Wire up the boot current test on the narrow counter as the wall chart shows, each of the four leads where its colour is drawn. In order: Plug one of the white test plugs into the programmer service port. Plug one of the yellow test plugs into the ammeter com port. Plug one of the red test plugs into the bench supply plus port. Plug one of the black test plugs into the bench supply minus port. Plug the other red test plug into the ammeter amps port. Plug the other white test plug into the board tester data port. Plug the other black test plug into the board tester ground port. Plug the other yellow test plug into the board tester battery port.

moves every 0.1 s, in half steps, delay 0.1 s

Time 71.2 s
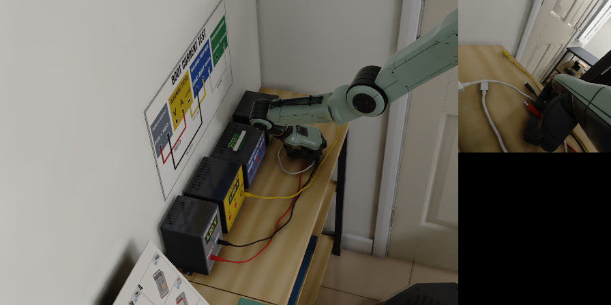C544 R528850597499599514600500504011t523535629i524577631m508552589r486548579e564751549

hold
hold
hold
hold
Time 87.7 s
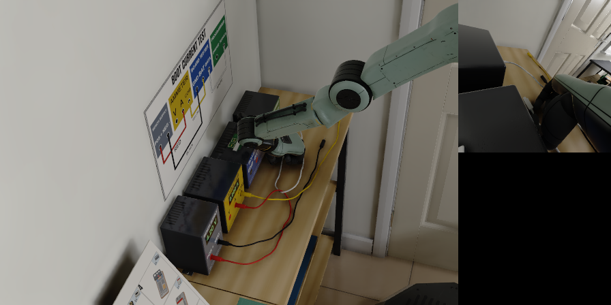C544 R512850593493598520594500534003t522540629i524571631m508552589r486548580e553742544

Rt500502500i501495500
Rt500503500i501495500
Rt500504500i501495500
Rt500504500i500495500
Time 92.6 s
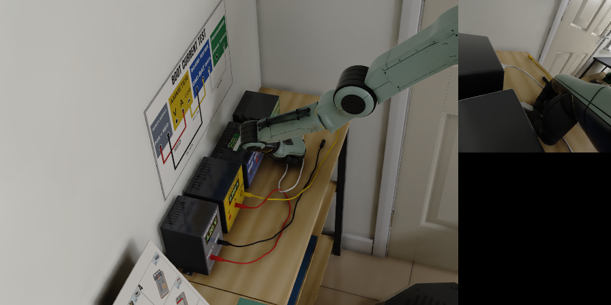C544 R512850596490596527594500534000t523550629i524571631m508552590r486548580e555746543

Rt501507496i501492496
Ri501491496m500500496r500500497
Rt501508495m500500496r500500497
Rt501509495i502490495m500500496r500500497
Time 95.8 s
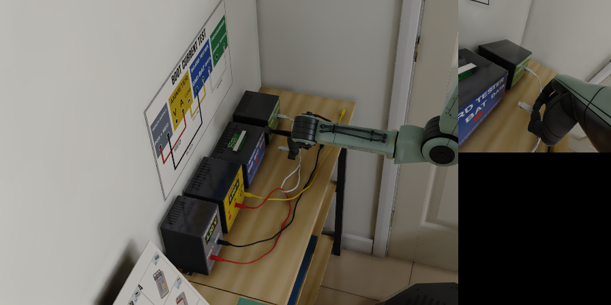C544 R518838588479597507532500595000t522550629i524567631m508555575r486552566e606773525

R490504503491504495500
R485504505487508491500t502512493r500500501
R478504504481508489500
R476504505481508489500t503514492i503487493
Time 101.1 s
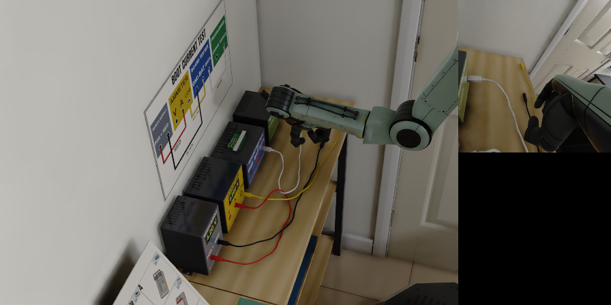C544 R531831591491599506589506545010t522536628i524577630m508553590r486548580e589768534

R520510508504534498500
R520512510504534498500
R522516509504534498500
R522520509504534500500
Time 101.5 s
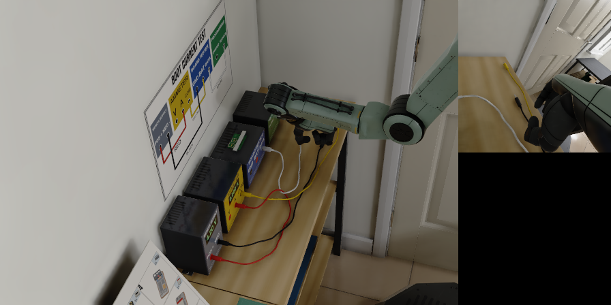C544 R535833594494599511598504519010t522536628i524577630m508553590r486548580e585766538

R520520508504532500500
R517520507503532496500
R512516506500526496500
R507510505500516496500
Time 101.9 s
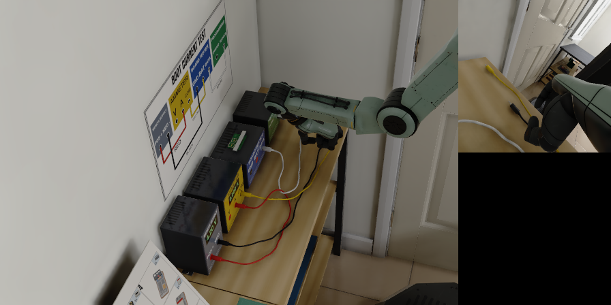C544 R540838596499599515600502494010t522536628i524577630m508553590r486548580e582764542

R505506502499508498500
hold
R502498499500500500500
hold
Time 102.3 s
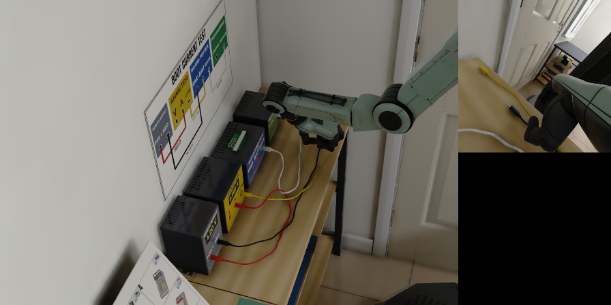C544 R541839596501599514599501489010t522536628i524577630m508553590r486548580e580762544

hold
R501508511
R502518528
R504526536499502498500
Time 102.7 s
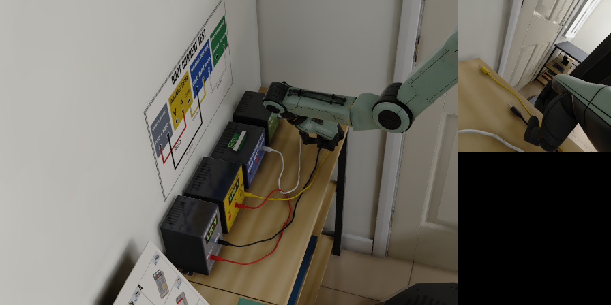C544 R541840598501599514599501489010t522536628i524577630m508553590r486548580e580762544

R504530536
R502530523
R502528508
R498524501
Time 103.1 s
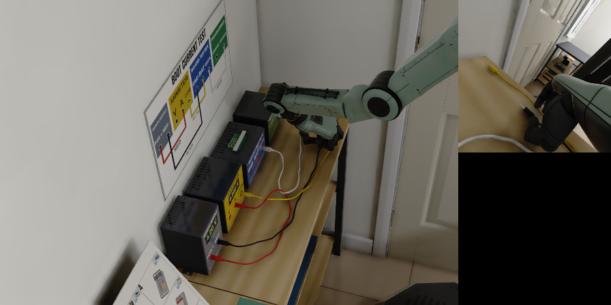C544 R542847604502599514599500488010t522536628i524577630m508553590r486548580e575757551

R496520502
R495510503
R498504501
hold
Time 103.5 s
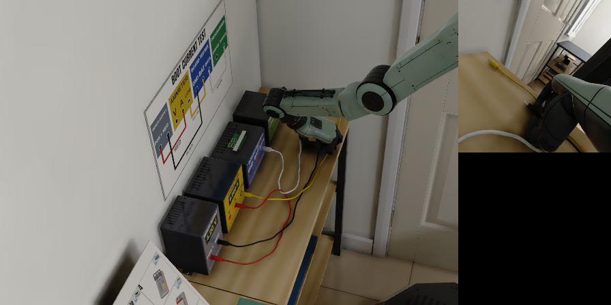C544 R541850604502599514599500488010t522536628i524577630m508553590r486548580e571754553

hold
hold
Rt500503500i500496500
Rt500504500i500495500
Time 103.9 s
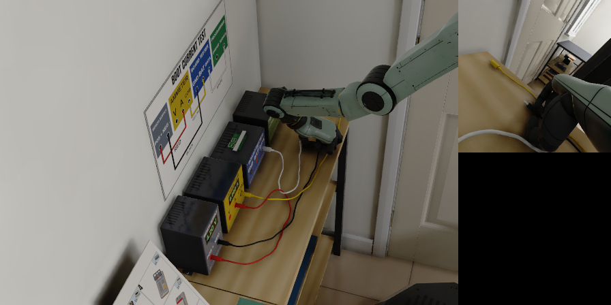C544 R541850604502599514599500488010t522536628i524577630m508553590r486548580e571754553

hold
Ri501495500
Rt500502500i501495500
Ri501495500
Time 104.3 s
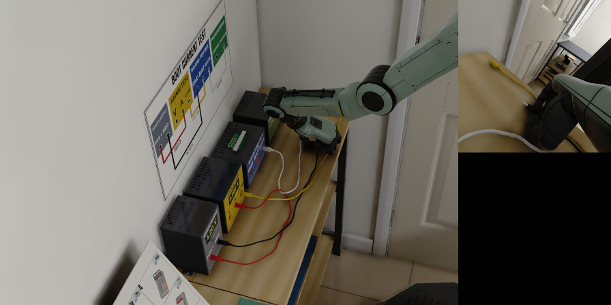C544 R541850604502599514599500488003t522540628i524571631m508553590r486548580e571754553

Rt500503500i500495500
Rt500499500i500499500
Rt500503498i500497498m500500498r500500498
Rt501506497i501494496m500500496r500500496
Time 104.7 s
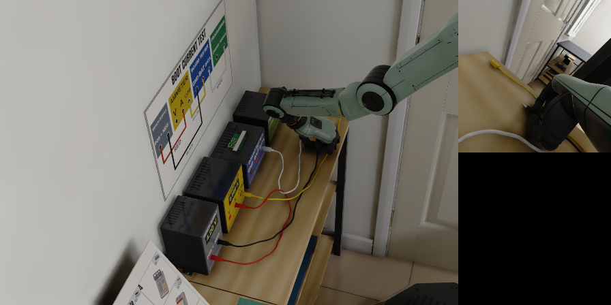C544 R541850604502599514599500488001t522540629i525568631m508553590r486548580e572754553

R500502500t501508496i501493495
Rt501508497i501492497m500500496r500500496
R500500500m500500496r500500497
Rm500500496r500500497
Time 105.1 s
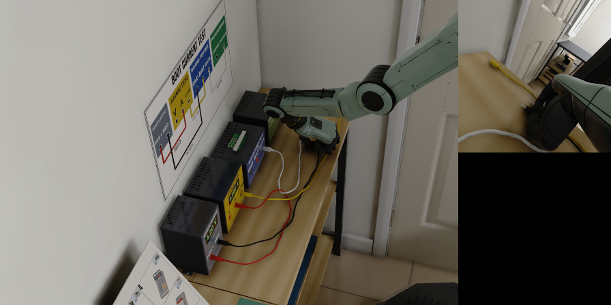C544 R541850604502599514599500488000t522542627i525566630m508553585r486548575e571754553

Rm500500496r500501497
Rm500500496r500501497
hold
Rm500500497r500501497
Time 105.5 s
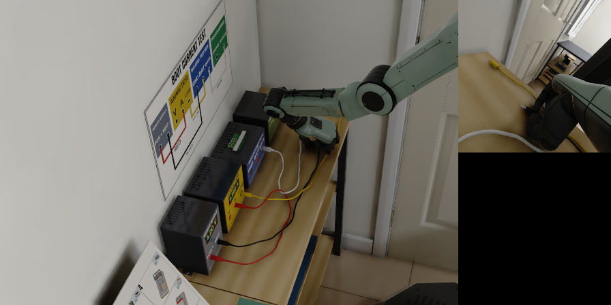C544 R541850604502599514599500488000t522542628i525566630m508553579r486549571e571754553

R500500500t501508497i501492496m500501497
R500490500t502515493i503486492m500501499r500502499
R500476500t503522488i504480486r500501499
R495460494500494500500i505480486m500500499r500501499
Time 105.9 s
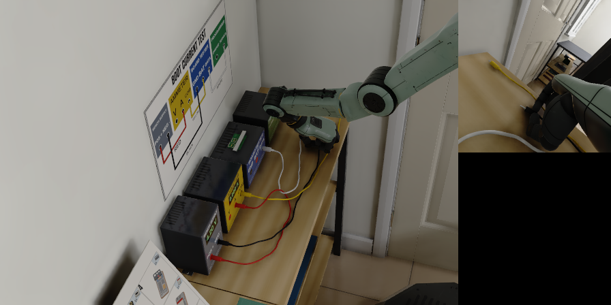C544 R541849604502599514599500488000t522543628i525566631m508554577r486551569e572755553

R490446483500486500500t504523487i505478485m500500499
R481444474502476499500
R475452466502468499500
R471462463502466499500
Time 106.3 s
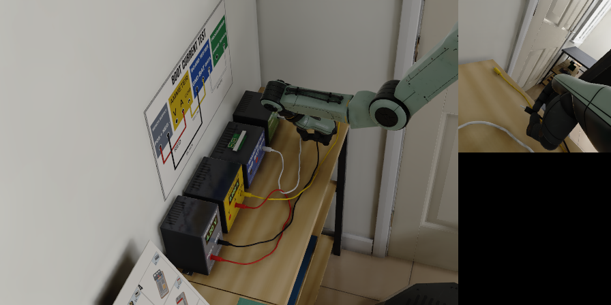C544 R538837600500599515600500502000t522543628i525566631m508554576r486551568e578761546

R471470463503466501500
R472480465503464501500
R472486465502464499500
R471490463502464499500
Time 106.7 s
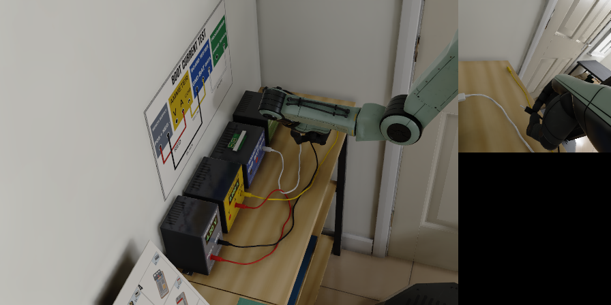C544 R531831592495599516596500529000t522543628i525566631m508554576r486551568e583765537

R471492463503464501500
R472496465503466501500
R473498466502466504500
R476498467501464502500
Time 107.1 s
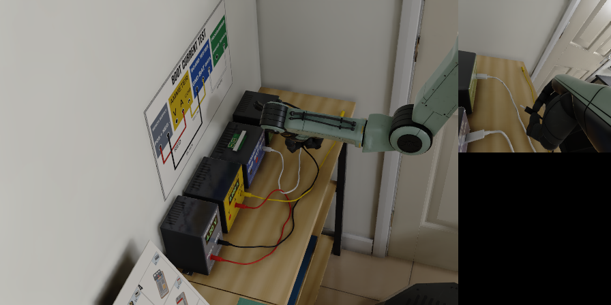C544 R524830584491598515585500553000t522543628i525566631m508554576r486551568e587768530

R474500468501464502500
R475504470502466504500
R475504470502466504500
R476508467501464502500
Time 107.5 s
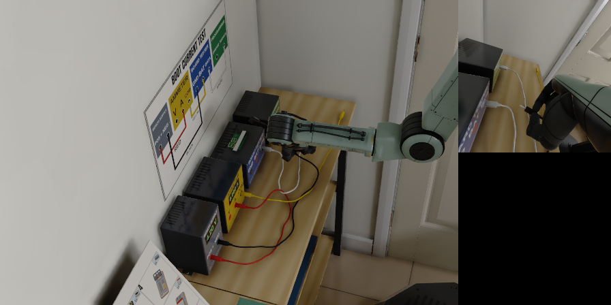C544 R519830577485598513567500574000t522543628i525566631m508554576r486551568e592770526

R473512466501464502500
R472520465502466504500
R470526465502468504500
R473530466501472502500
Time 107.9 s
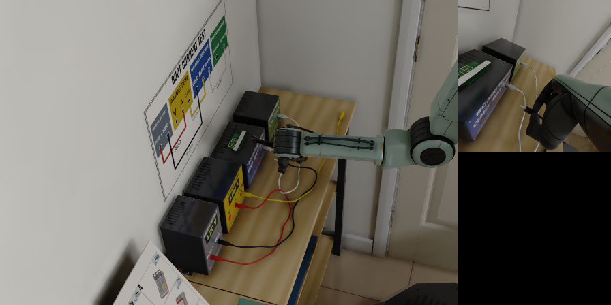C544 R512833569481598510545500589000t522543628i525566631m508554576r486551568e597771523

R477530471499478503500
R487524482499486503500
hold
hold
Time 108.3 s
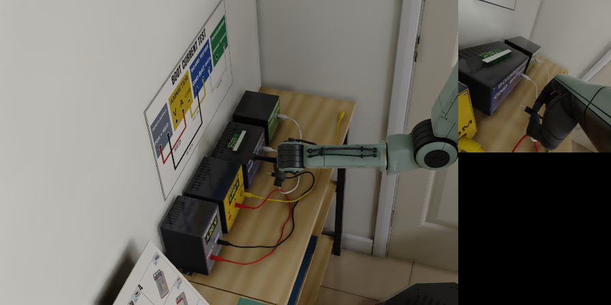C544 R508839564479598507532500595000t522543628i525566631m508554576r486551568e599772521

R500498500
hold
R494502501
R477504509498502496500
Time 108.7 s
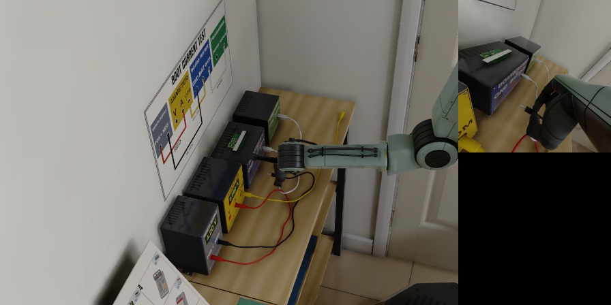C544 R508839564479597507532500595000t522543628i525566631m508554576r486551568e599772521

R462504514497504493500
R459504515497504490500
R462504514
R473502508499500498500
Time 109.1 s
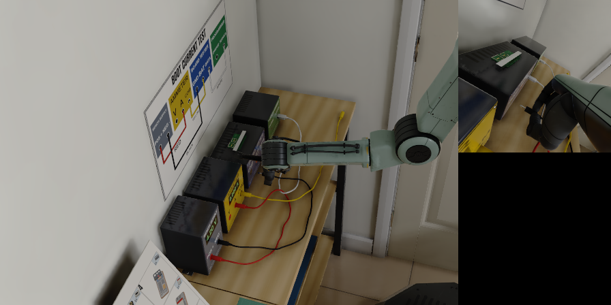C544 R500840567484599506534500594000t522543628i525566631m508554576r486551568e588769523

R483498506
R489498505
R491498504
R493500503
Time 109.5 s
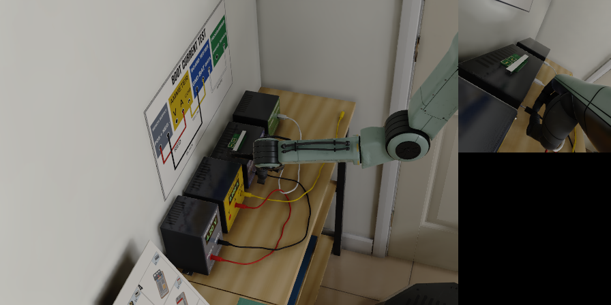C544 R496840568484599505534500594000t522543628i525566631m508554576r486551568e582766524

R492502502
hold
hold
hold
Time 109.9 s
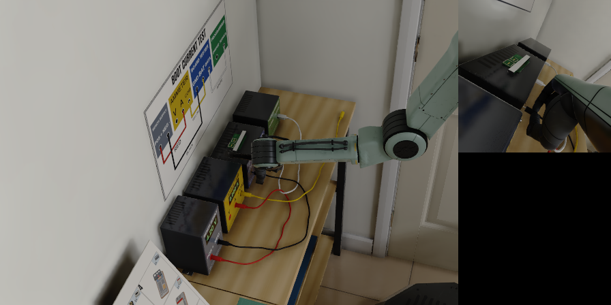C544 R495841569485599506534500594000t522543628i525566631m508554576r486551568e581766524

hold
R492498502
R488498503
R487496504
R486498502
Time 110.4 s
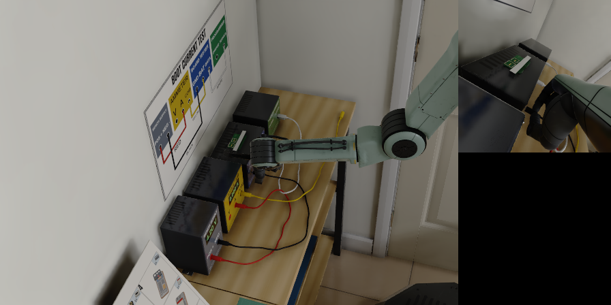C544 R494840569484599506534500594000t522543628i525566631m508554576r486551568e580765524

R484496503500500500500
R482496504
R478496504
R476496505
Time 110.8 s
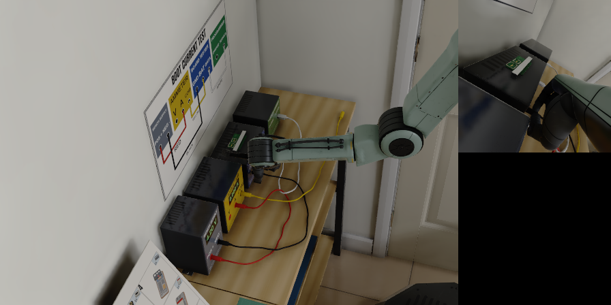C544 R494840569485599506534500594000t521544628i525566631m508554576r486551568e578764525

hold
hold
R492498502t504517491i504483489
R500500500t501506497i501494497
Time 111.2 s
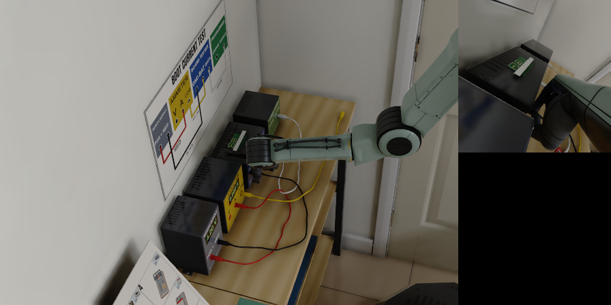C544 R493840570485599506534500594000t521544628i525566631m508554576r486551568e577764525

R502500499t500499500i500500501
Ri500501500
Rt500499500
Ri500501499
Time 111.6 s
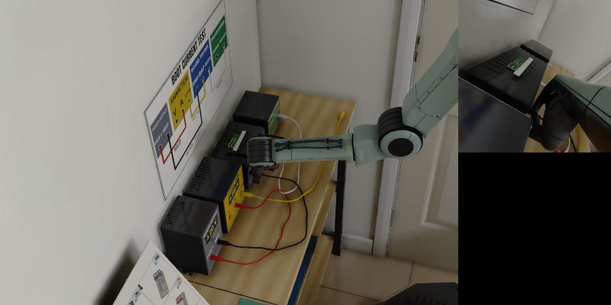C544 R493840570484599506534500594000t521542629i524567632m508554576r486551568e578764525

Rt500497499i500503499
Rt500493500i499509499m500499504r500499503
Rt501490500i499510499m500498508r500498507
Rt501495501i499506500m500498509r500497508
R502498499t501500500m500500507r500498507
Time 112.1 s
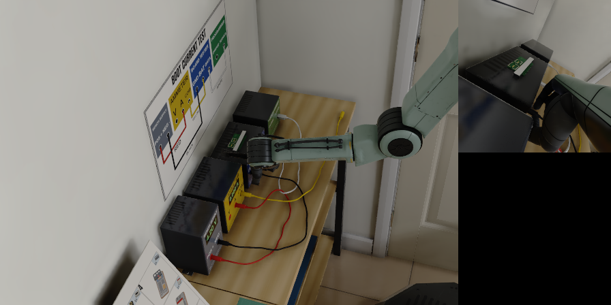C544 R493840570485599505534500594010t521535628i524575630m508553580r486550571e578764525

R511482495m500501505r500499505
R524464491m500501504r500500503
R549458487500502500500
R574462487500506500500r500500501
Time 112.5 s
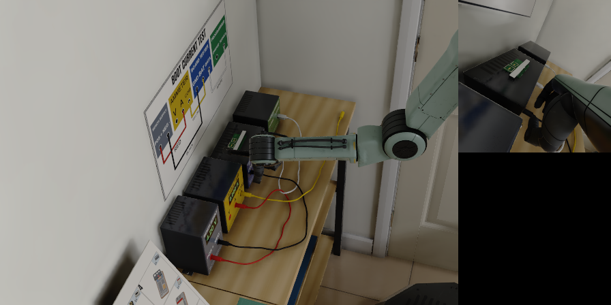C544 R495836568485599505534500594011t522535628i523577631m508552588r487548579e582766524

R582474509500516500500
R577486541499528498500
R567496561499536498500
R561502566499538498500
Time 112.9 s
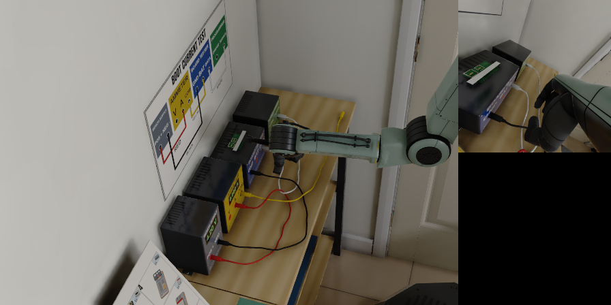C544 R512830571485599507545500589011t522535628i523577631m508553589r486548579e595771523

R558502570501538497500
R560500569501538497500
R560500569499538498500
R558502570499538498500
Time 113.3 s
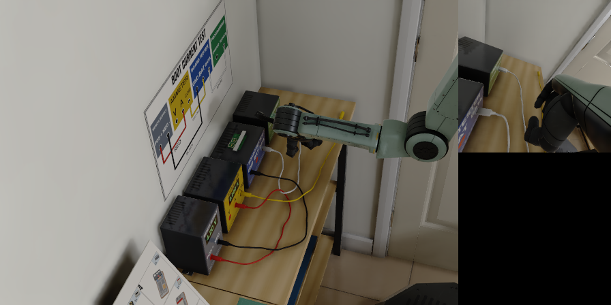C544 R525830586488599510568501573011t522535628i523577631m508553589r486548579e596771528

R557504568501538497500
R557504568501536497500
R557506568501536497500
R557510568500538500500
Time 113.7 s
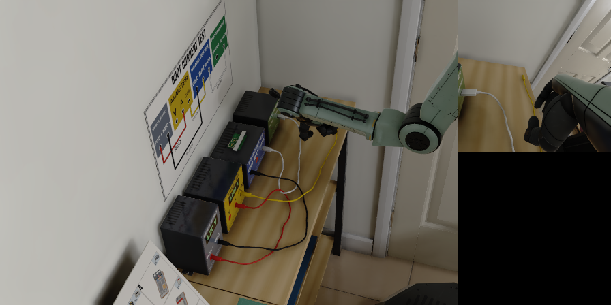C544 R538831601492599512586501551011t522535628i523577631m508553589r486548579e594769534

R557514568500538500500
R557520568501536497500
R553522565501534497500
R551524560500532500500
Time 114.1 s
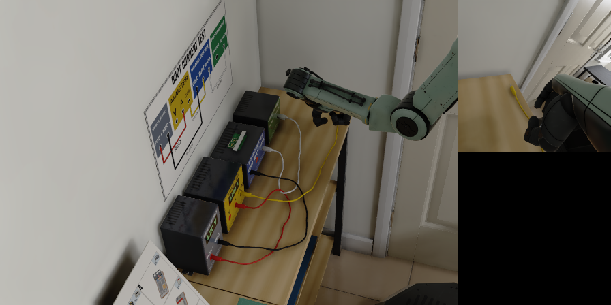C544 R551834616496599513597500524011t522535628i523577631m508553589r486548579e591766544

R541520549500528500500
R531516536499520498500
R517508521502510499500
R505502506502504499500
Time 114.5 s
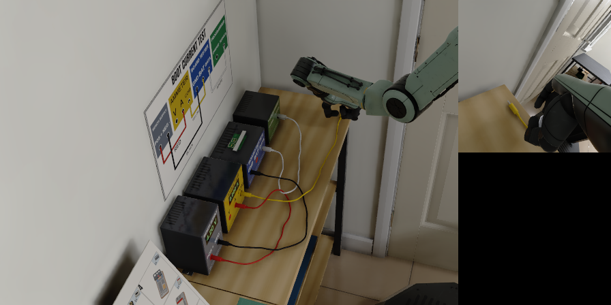C544 R561839628499599513600500504011t522535628i523577631m508553589r486548579e588762554

hold
hold
R499512521
R499526540
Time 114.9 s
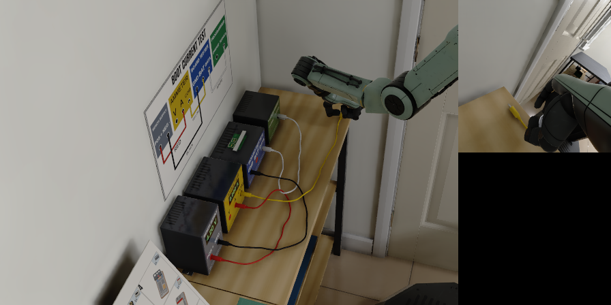C544 R561839628500599514600500502011t522535628i523577631m508553589r486548579e588761555

R498534538
R497538526
R499534512
R501524502
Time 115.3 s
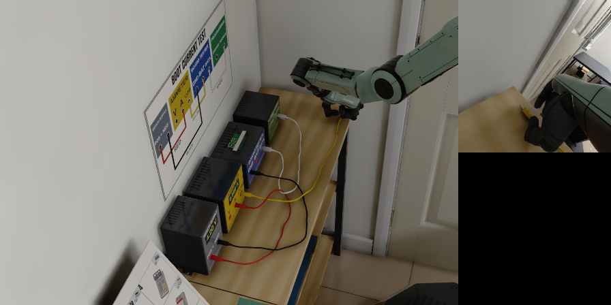C544 R561847636500599514600500502011t522535628i523577631m508553589r486548579e582754565

R500514500
hold
R500500500
hold
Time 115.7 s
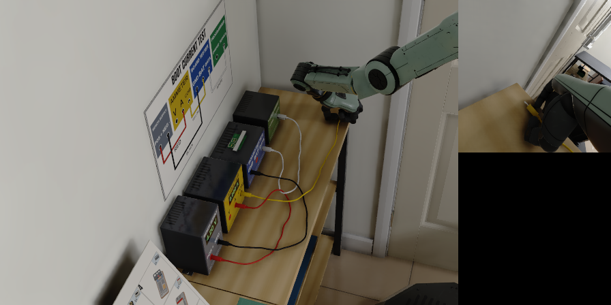C544 R561850637500599514600500502011t522535628i523577631m508553589r486548579e579751568

hold
Rt500501501i500498500
Rt500504501i500495500
Rt500504500
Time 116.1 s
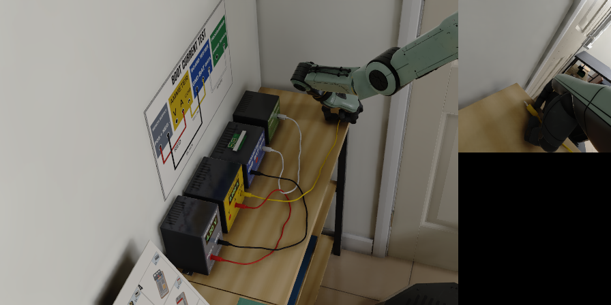C544 R561850636500599514600500502010t522536628i523577631m508553589r486548579e580751567

Ri501495500
Rt500502500i501495500
Ri501495500
Rt500502500i500495500
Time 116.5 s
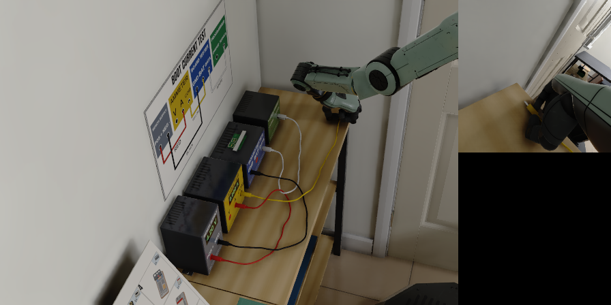C544 R561850636500599514600500502003t522540629i524570631m508553589r486548579e580751567

Rt500500499i500498499
Rt501503497i501497497m500500497r500501497
R500502500t501507496i501494495m500500496r500500496
hold
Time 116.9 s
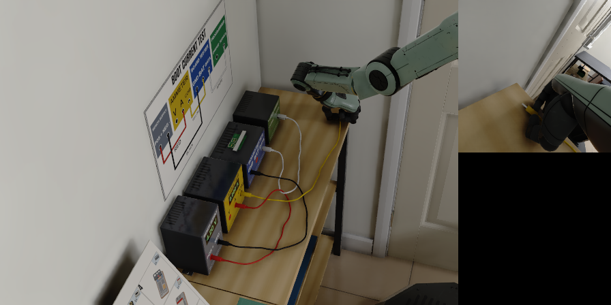C544 R561850636500599514600500502001t522540628i525568630m508553589r486548579e580751567

Rt501507498i501493498m500500496r500500497
Rm500500496r500500497
Rt501507498m500500496r500500497
R500502500t501508497i502492497m500500496r500501497
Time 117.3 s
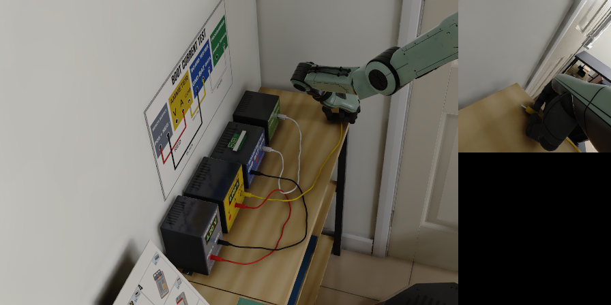C544 R561850636500599514600500502000t523542628i525566630m508553583r486548574e579751568

R500504500m500500496r500501497
hold
Ri500493496m500501497r500501497
hold
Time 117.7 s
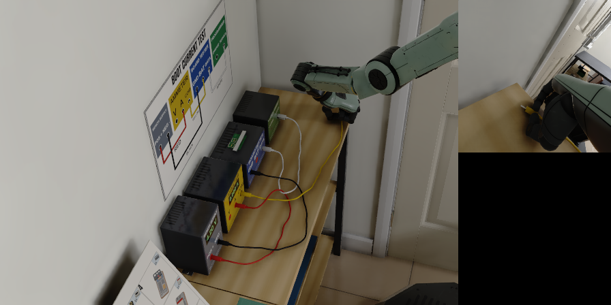C544 R561850636500599514600500502000t523542628i526566630m508553578r486549571e579751568

hold
R500486500t502514494i503487493r500501500
R498472496t503521488i504481487
R492462488500494500500t504522487i505480486r500501499
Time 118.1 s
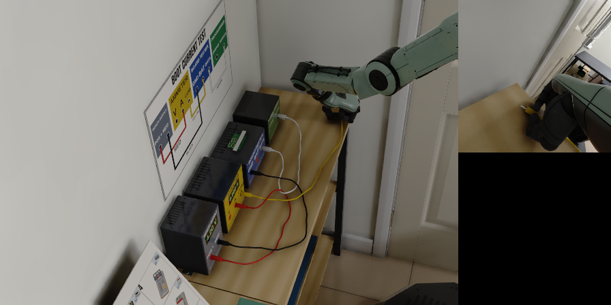C544 R561848636500599514600500502000t522543628i525566631m508554576r486551569e581754565

R486456480500488500500t504523487i505478485
R479454470503484501500
R468454460503478501500m500500499
R461458452502472499500
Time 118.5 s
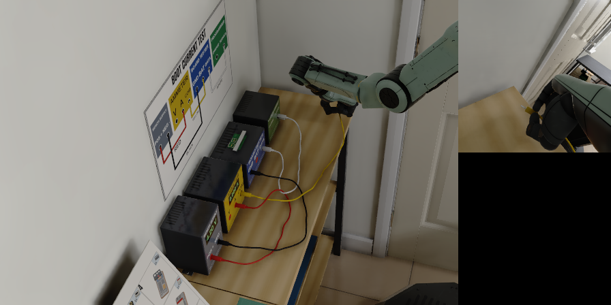C544 R558840632498599514600500510000t522543628i525566631m508554576r486551568e586760557

R456466446502468499500
R455476442503464501500
R453482443503464501500
R452488441503464501500
